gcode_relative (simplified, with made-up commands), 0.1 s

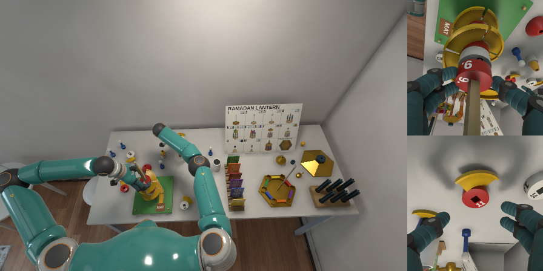R 628 -107 66, 6 -42 -91, 99 14 0, 67, tips 0 -43 145, 12 42 146, -12 42 147. L 386 58 212, 14 -39 -91, 94 34 0, 41, tips 0 28 145, 12 -30 146, -12 -29 146. Base. Camera -16 -199 1112, 57 -2 -82, -6 -100 -1

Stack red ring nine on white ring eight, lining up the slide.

T1 G91 G1 X0.0 Y0.0 Z0.0 A0.0 B0.0 C0.0 S68.0
T2 G91 G1 X0.3 Y0.1 Z-1.0 A0.0 B0.0 C0.0 S25.7
